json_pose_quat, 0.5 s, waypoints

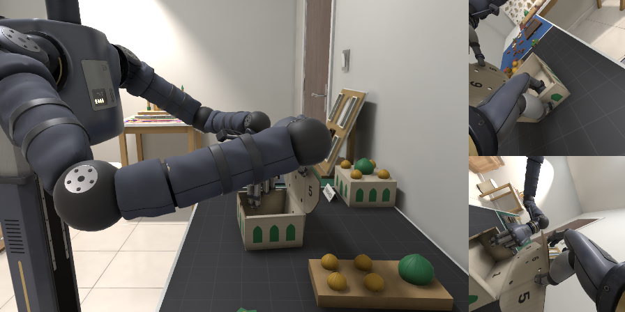R 571 -80 198, 25 71 -65, -44 69 58, 75, tips 14 2 124, 23 92 125, 6 93 125, -10 40 66, -22 39 60. L 485 38 42, 5 -4 -100, -5 100 -5, 3, tips 17 -39 123, 23 -58 124, 7 -56 122, -10 -44 55, -22 -41 51. Base. Camera 533 -797 378, -12 96 -24, 99 11 -2
{"right": {"position": [0.571, -0.080, 0.198], "rotation": [0.206, -0.163, 0.895, 0.361], "gripper": 0.075, "thumb": [0.014, 0.002, 0.124], "index": [0.023, 0.092, 0.125], "middle": [0.006, 0.093, 0.125], "ring": [-0.010, 0.040, 0.066], "little": [-0.022, 0.039, 0.060]}, "left": {"position": [0.485, 0.038, 0.042], "rotation": [0.023, -0.025, 0.999, -0.022], "gripper": 0.003, "thumb": [0.017, -0.039, 0.123], "index": [0.023, -0.058, 0.124], "middle": [0.007, -0.056, 0.122], "ring": [-0.010, -0.044, 0.055], "little": [-0.022, -0.041, 0.051]}, "base": [0.000, 0.000, 0.000]}

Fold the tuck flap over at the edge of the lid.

{"right": {"position": [0.566, -0.074, 0.146], "rotation": [0.254, -0.197, 0.906, 0.276], "gripper": 0.079, "thumb": [0.009, -0.001, 0.124], "index": [0.026, 0.094, 0.126], "little": [-0.021, 0.039, 0.060]}, "left": {"position": [0.483, 0.040, 0.025], "rotation": [0.012, -0.025, 0.999, -0.017], "gripper": 0.000, "thumb": [0.020, -0.073, 0.104], "index": [0.021, -0.045, 0.118], "middle": [0.006, -0.044, 0.116], "ring": [-0.010, -0.043, 0.056], "little": [-0.021, -0.041, 0.051]}}
